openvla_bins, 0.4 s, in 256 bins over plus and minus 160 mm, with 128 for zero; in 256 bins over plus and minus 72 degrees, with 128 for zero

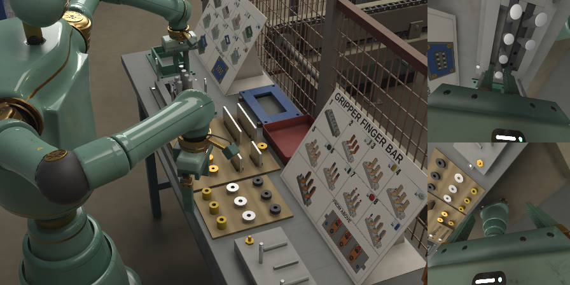R -36 100 1220, 2 80 61, -26 59 -77, 110. L -110 -253 1892, 3 80 60, -94 23 -25, 21. Base. Camera 1041, -2 -79 -61

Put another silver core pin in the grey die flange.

128 128 128 128 128 128 255 127 119 120 128 128 128 48 128 128 128
